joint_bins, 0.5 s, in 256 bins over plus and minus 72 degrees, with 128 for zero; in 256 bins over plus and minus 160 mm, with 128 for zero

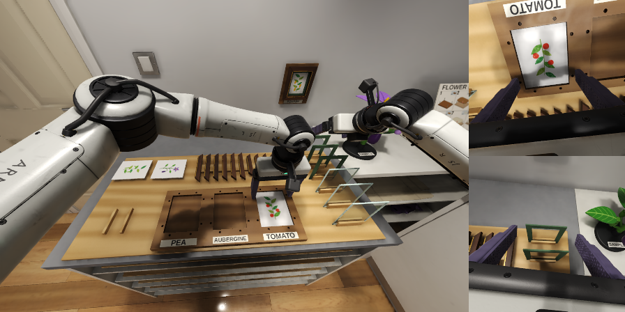R joints 59 53 -47 103 -132 74 -142, 637 -314 172, 70 1 -71, 1 -100 0, 116. L joints 99 -10 -108 73 -81 74 -93, 452 -107 57, 10 1 -99, -12 99 0, 110. Torso joints 387. Base. Head 3 43. Camera 153 4 501, 73 3 -68, 4 -100 0

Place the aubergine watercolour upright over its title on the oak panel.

128 128 128 128 128 128 128 231 133 154 128 146 130 128 149 219 128 128 128 128 128 128
